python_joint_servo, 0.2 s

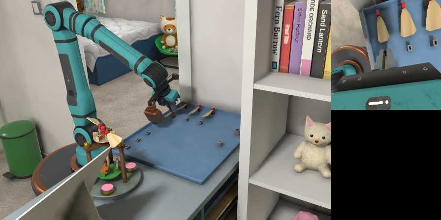R joints 2 -12 129 33 66 77, 502 92 827, 3 49 -87, 100 -7 0, 7. Camera 1266 -1148 1494, -49 76 -42, 85 52 -6
arm.servo_j([0.041, -0.206, 2.247, 0.568, 1.149, 1.351])
arm.gripper.move(0.007)

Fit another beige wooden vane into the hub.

arm.servo_j([0.074, -0.225, 2.193, 0.550, 1.228, 1.364])
arm.gripper.move(0.000)
